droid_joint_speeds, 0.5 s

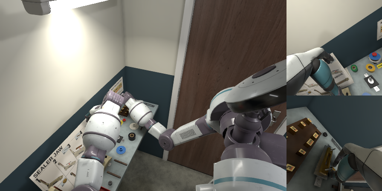R joints 39 3 25 78 -57 -113 52, 581 -530 883, -39 9 -92, -23 -97 0, 6, tips 21 39 153, 24 77 155, 9 54 93. L joints 84 20 -76 102 44 -93 74, 687 -95 1151, 0 0 -100, -100 0 0, 119, tips 21 13 152, 30 -130 154, 6 -130 154. Torso joints 568. Base. Camera 224 475 1884, 26 -75 -60, -94 -34 1

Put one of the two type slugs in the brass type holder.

[0.00, 0.00, 0.00, -0.01, 0.00, 0.01, 0.01, 0.94, 0.000, 0.000, 0.000, 0.000, 0.000, 0.000, 0.000, 0.000, 0.000, 0.00, 0.00, 0.00, 0.00, 0.00, 0.00, 0.00, 0.00, 0.000, 0.000, 0.000, 0.000, 0.000, 0.000, 0.000, 0.000, 0.000, 0.000, 0.000, 0.000, 0.000]
